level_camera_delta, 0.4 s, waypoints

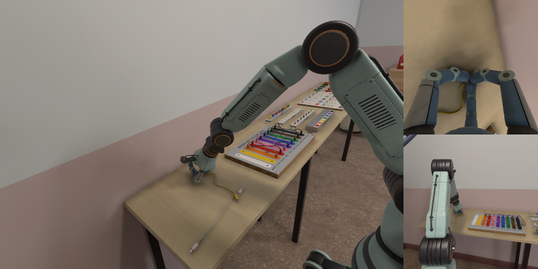R -70 490 672, -43 85 31, 16 -26 95, 4, tips 0 -11 133, 6 4 130, -9 7 133. Base. Camera 495, -4 42 91, 100 9 0

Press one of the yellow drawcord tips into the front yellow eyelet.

R500492500500500500496t500506496i498499500m506492494 B500500500
